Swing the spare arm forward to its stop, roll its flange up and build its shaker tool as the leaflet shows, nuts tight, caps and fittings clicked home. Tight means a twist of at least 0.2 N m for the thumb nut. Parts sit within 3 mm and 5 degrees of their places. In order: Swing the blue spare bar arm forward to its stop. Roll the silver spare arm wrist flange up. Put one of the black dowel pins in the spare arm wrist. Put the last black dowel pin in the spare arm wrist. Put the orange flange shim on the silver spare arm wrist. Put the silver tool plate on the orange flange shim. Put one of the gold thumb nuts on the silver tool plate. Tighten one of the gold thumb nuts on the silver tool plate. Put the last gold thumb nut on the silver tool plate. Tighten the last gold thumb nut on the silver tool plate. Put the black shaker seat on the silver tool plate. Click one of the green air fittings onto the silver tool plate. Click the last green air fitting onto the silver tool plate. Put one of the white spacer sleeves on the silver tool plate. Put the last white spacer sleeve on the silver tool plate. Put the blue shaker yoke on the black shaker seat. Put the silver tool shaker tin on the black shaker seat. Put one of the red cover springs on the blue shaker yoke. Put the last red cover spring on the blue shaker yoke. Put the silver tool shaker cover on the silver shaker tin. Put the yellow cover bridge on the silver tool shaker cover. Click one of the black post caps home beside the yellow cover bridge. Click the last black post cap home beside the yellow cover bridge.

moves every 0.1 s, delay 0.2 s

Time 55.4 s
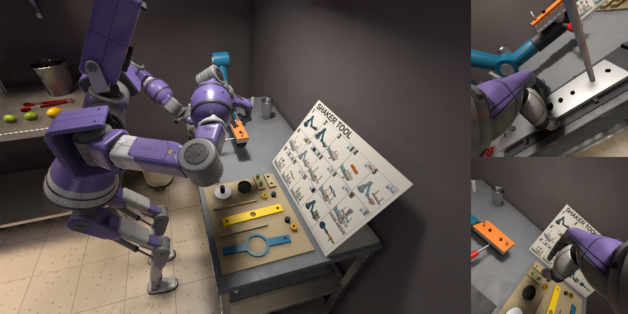C541 R503621441500600500591500541011t515529624i515565625m506543574r490540566e479595358 L449691517500600500403500477050t515486624i524421625m506421625r490460563e369610552

hold
Lr500499497
hold
hold
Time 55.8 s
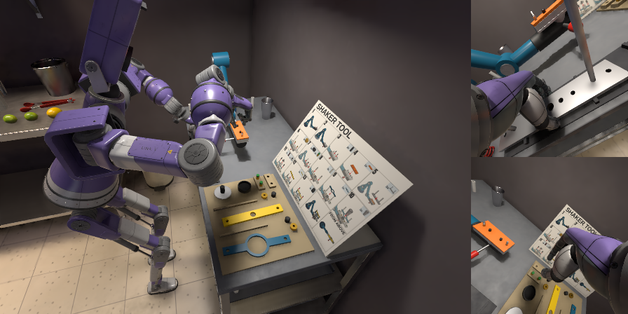C541 R503621441500600500591500541011t515529624i515565625m506543574r490540566e479595358 L449691517500600500403500477050t515486624i524421625m507421625r490460559e369610552

L502484498t502464490r500499498
L506467496
L516454493
L522452488
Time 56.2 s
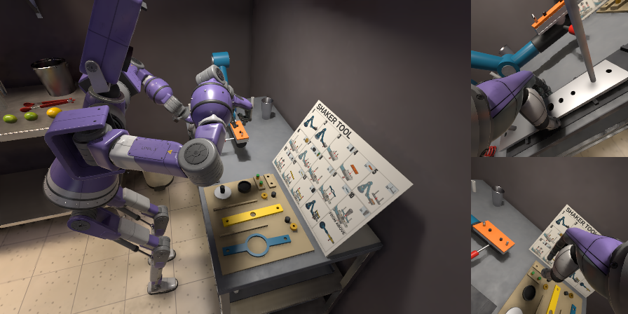C541 R503621441500600500591500541011t515529624i515565625m506543574r490540566e479595358 L450685517500600500403500477050t515486625i524421625m507421626r490458556e369608552

L527453486500500500500
L530455485e529517500
L535460484500499500500e542523497
L539466483e550525493
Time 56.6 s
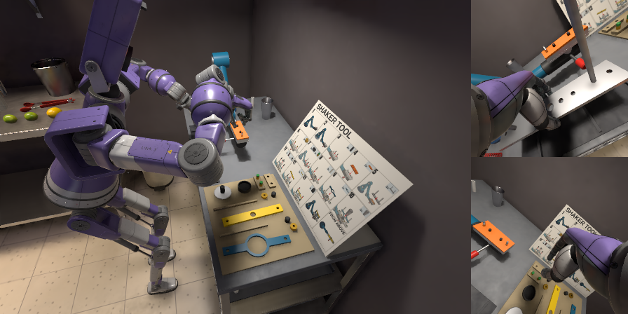C541 R503621441500600500591500541011t515529624i515565625m506543574r490540566e479595358 L460665511500600500403500477050t515486625i524421625m507421626r490458556e377612553

L543471481e555523489
L546473481e559517484
L545476481e556511481
L545476481e554505479
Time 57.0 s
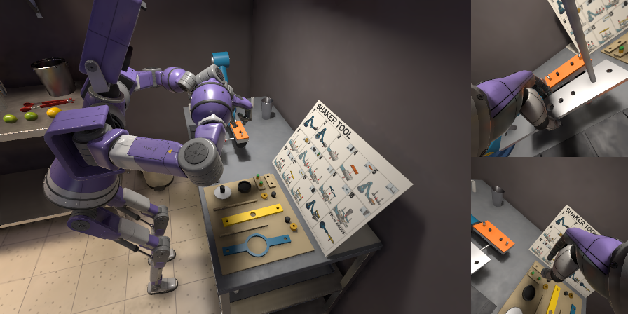C541 R503621441500600500591500541011t515529624i515565625m506543574r490540566e479595358 L478653503499600500403499476050t515486624i524421625m507421626r490458556e400621548

L546483480t504464490r500499500e550502476
L544493481500499499500e543502475
L535505485e529504480
L521515491e513507488
